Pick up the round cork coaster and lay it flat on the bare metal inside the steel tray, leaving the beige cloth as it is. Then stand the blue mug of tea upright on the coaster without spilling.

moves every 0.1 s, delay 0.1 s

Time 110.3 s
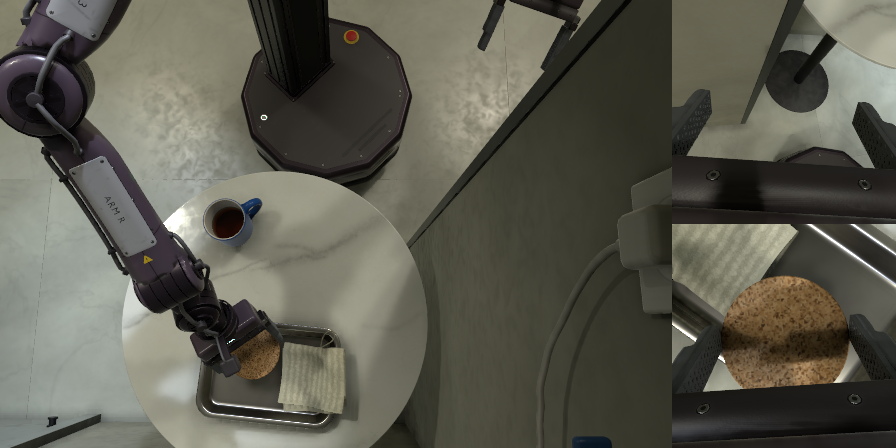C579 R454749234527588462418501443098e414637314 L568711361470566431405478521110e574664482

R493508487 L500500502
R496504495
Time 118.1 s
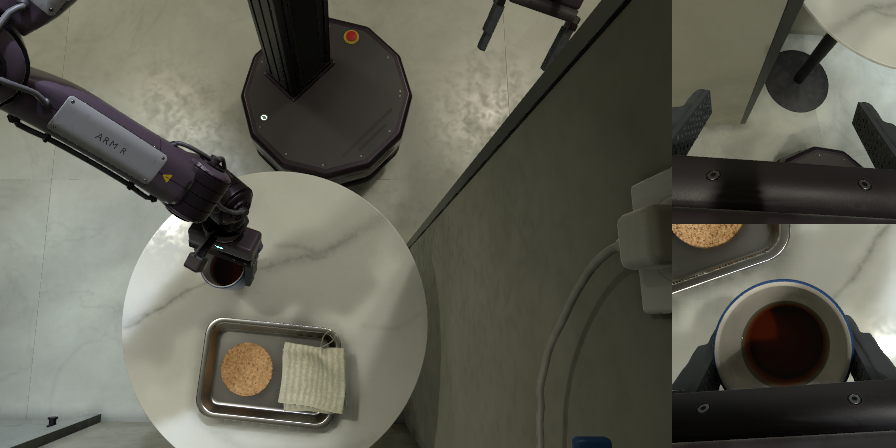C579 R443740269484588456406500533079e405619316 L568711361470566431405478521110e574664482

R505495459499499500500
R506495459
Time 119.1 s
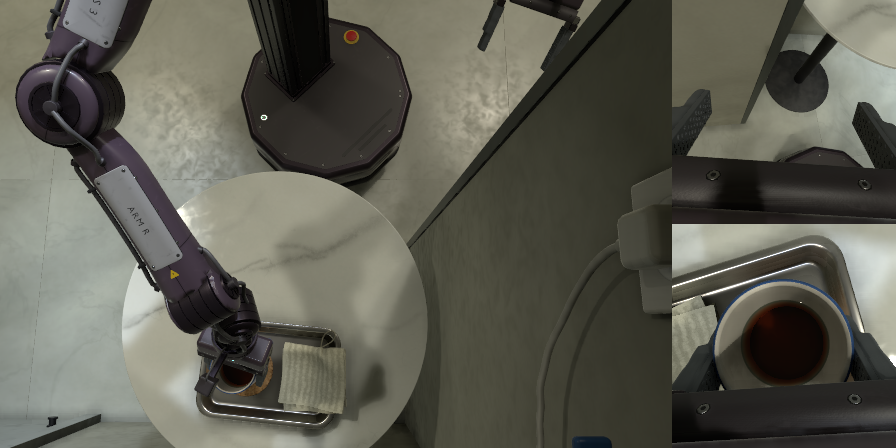C579 R449741227485588455405500531079e419641313 L568711361470566431405478521110e574664482

hold
hold
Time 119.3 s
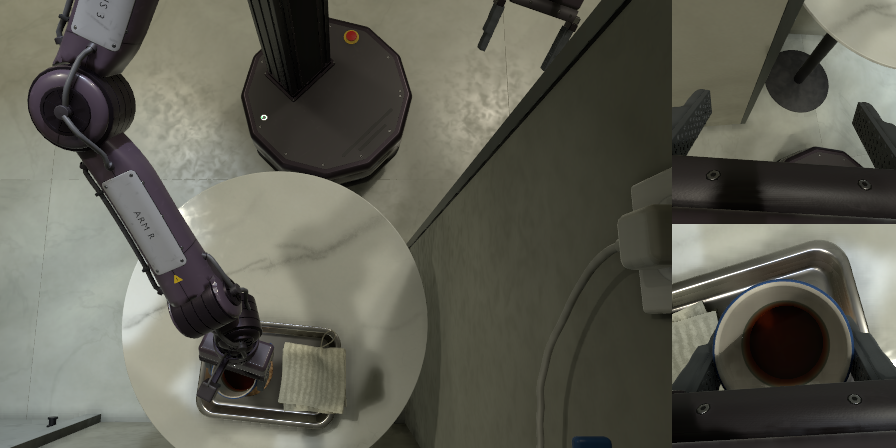C579 R449742226486588455405500530079e421643313 L568711361470566431405478521110e574664482

hold
hold
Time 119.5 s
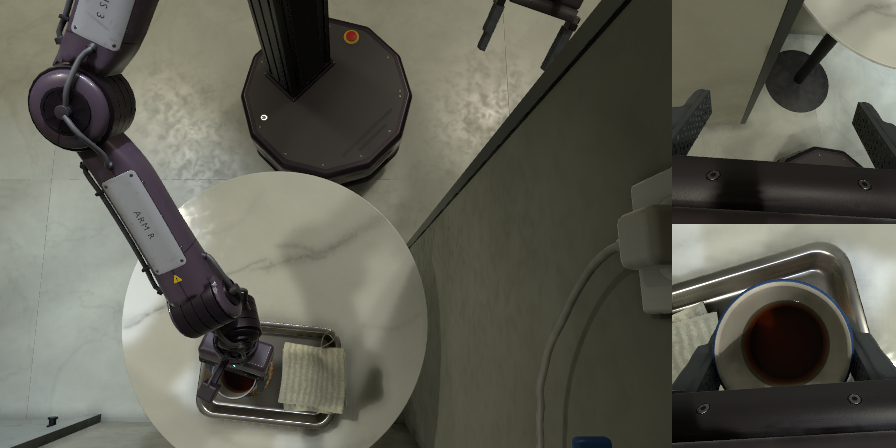C579 R449742226486588455404500530079e421643313 L568711361470566431405478521110e574664482

hold
hold
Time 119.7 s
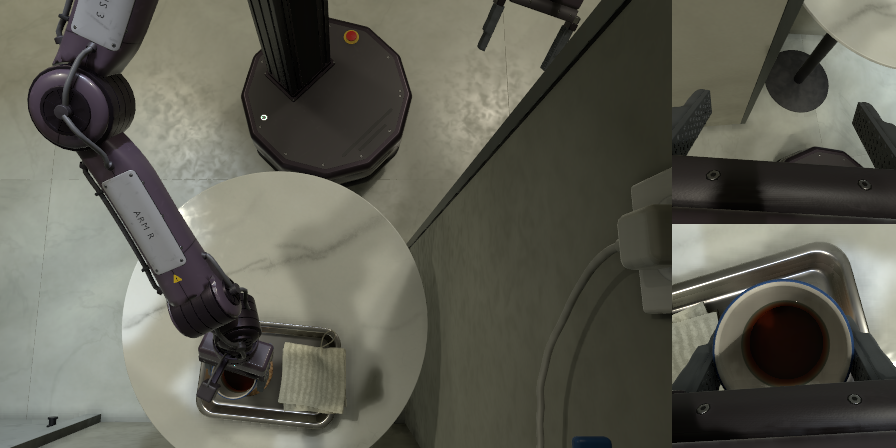C579 R449742226486588455404500530079e421643313 L568711361470566431405478521110e574664482

hold
hold
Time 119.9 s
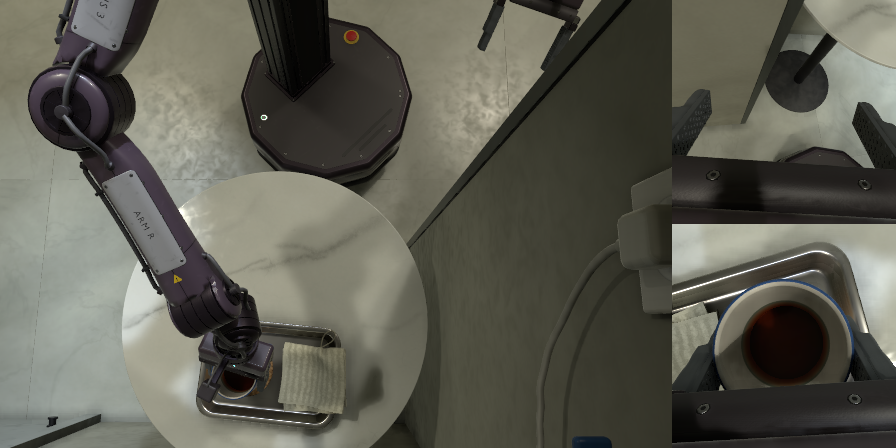C579 R449742225486588455404500530079e421643313 L568711361470566431405478521110e574664482

R500502502
R500507502500501500500
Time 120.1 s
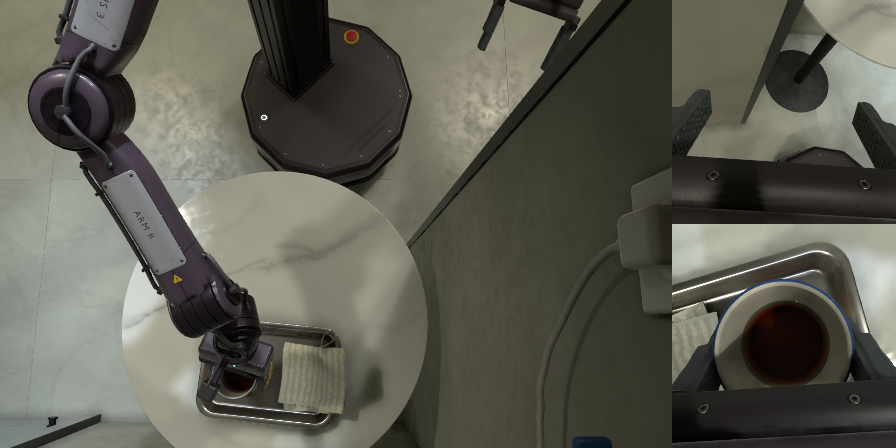C579 R449742226486588455405500530079e421643313 L568711361470566431405478521110e574664482

R501509502
R501508501
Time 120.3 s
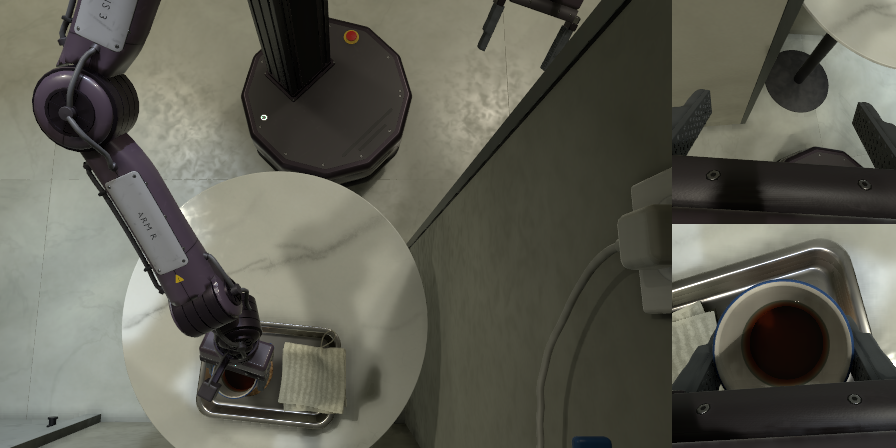C579 R449744226486588455405500530079e422644313 L568711361470566431405478521110e574664482

R500507502
R499505502
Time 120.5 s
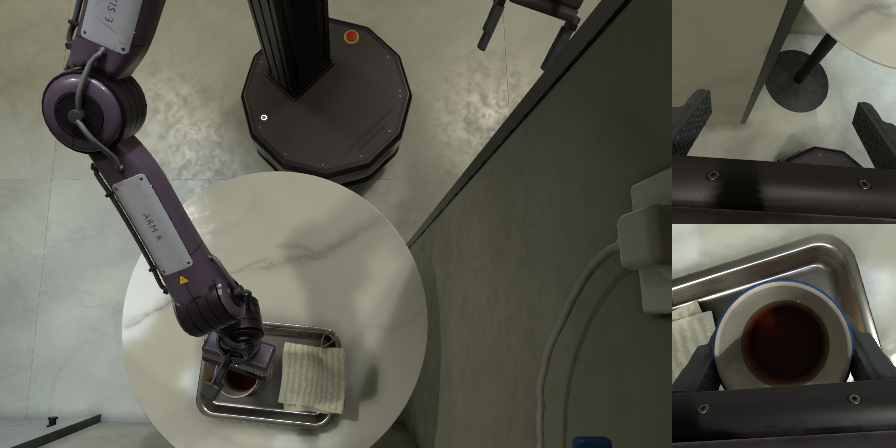C579 R449747225485588455405500530079e424645313 L568711361470566431405478521110e574664482

R500501502
hold
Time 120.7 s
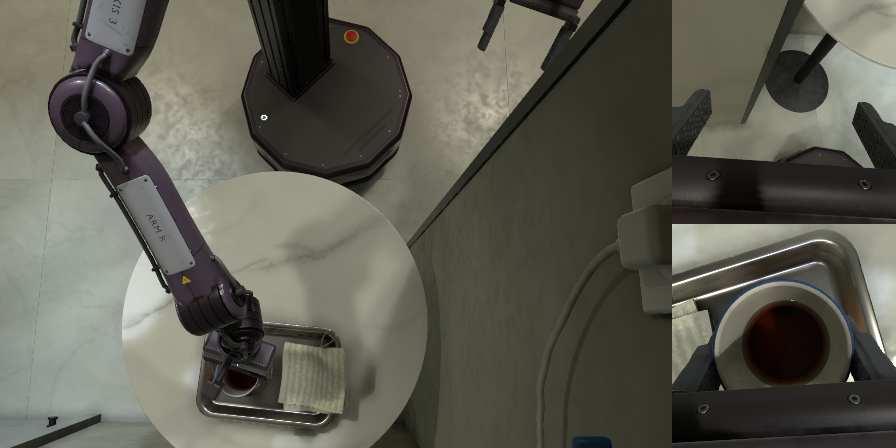C579 R449749226485588455405500530079e424646313 L568711361470566431405478521110e574664482

hold
R500499501500500500531
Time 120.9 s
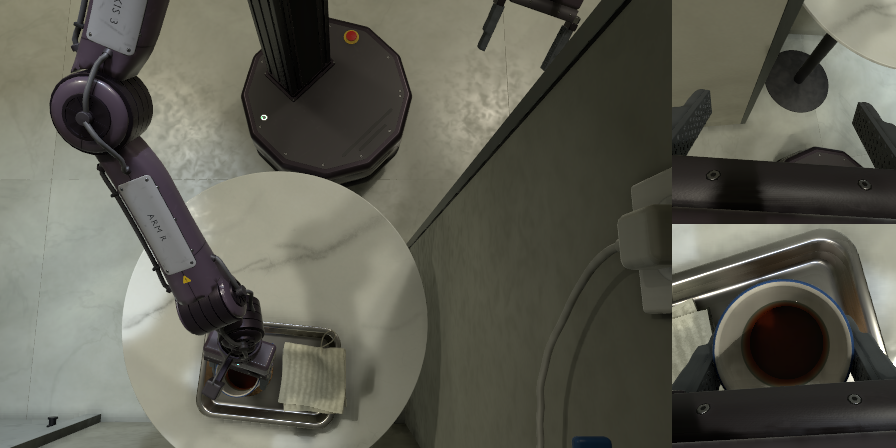C579 R449749226485588455405500530079e425646313 L568711361470566431405478521110e574664482

hold
hold
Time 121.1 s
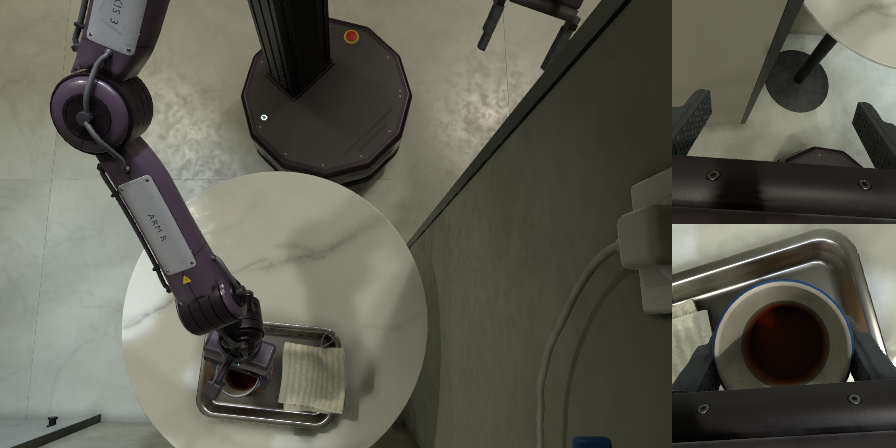C579 R449749225485588455405500531079e425647313 L568711361470566431405478521110e574664482

hold
hold
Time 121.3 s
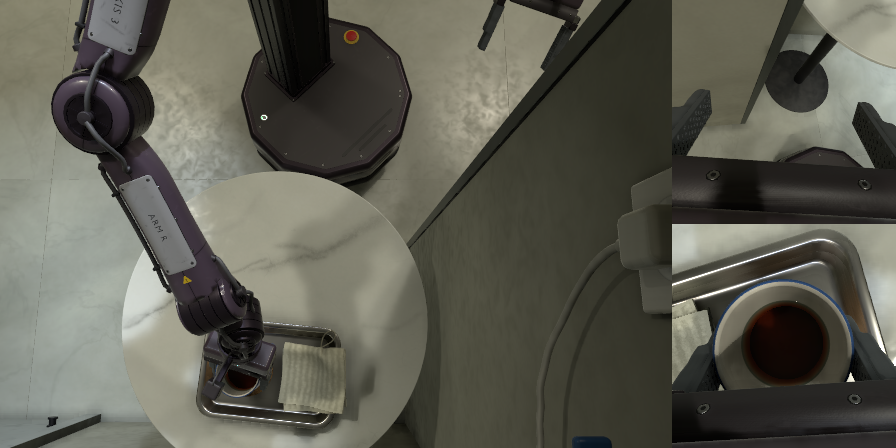C579 R449749225485588455405500531086e425647313 L568711361470566431405478521110e574664482

hold
R500498502
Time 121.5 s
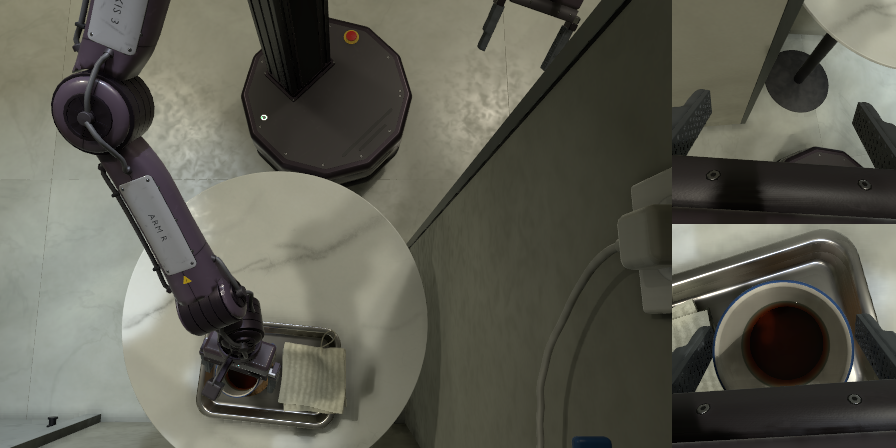C579 R449749225485588455405500530110e425647313 L568711361470566431405478521110e574664482

R500492504
R501484506
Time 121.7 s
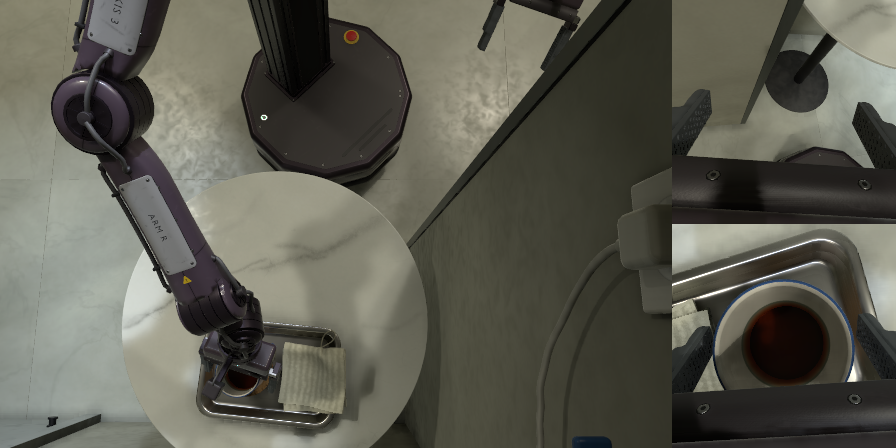C579 R449749225486588455405500530110e425647313 L568711361470566431405478521110e574664482

R502474510
R504466516
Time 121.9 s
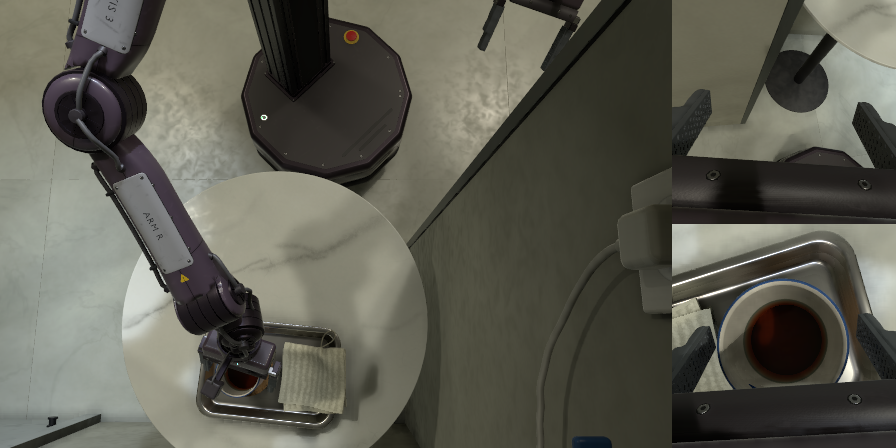C579 R449746226485588455405500531110e422645313 L568711361470566431405478521110e574664482

R506459521
R508457525
